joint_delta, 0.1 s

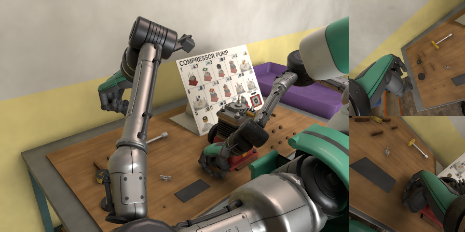R joints 109 16 -108 123 50 -81 109, 399 73 5, 2 1 -100, 99 11 2, 2, tips 17 34 106, 18 58 108, 6 44 63, -10 42 56, -22 42 51. L joints 137 86 -85 124 90 -96 41, 414 341 284, 0 0 -100, -100 -9 0, 7, tips 18 -31 106, 18 -63 107, 6 -43 74, -10 -40 66, -21 -39 59. Torso joints 200. Base. Camera -77 614 578, 69 -56 -46, -63 -78 1

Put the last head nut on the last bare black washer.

R503501505501506498497498t500505498i500495498m500500500r500500500l500500500 L500500500500500500500501t500500500i500501501m500500500r500500500l500500500 B500500500
